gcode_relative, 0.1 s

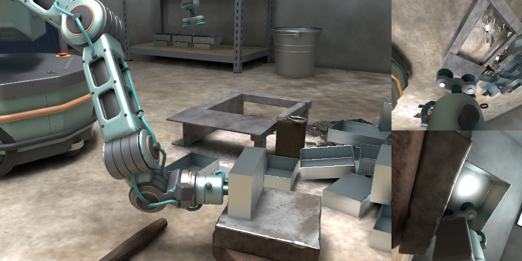R 572 -687 125, 96 -28 0, 17 60 78, 0. L 601 28 356, 7 -24 -97, 87 -45 18, 40. Camera 340 -1299 458, 19 93 -32, 98 -20 -1

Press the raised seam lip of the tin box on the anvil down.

T1 G91 G1 X-0.4 Y-0.3 Z0.0
T2 G91 G1 X0.1 Y-0.1 Z0.0
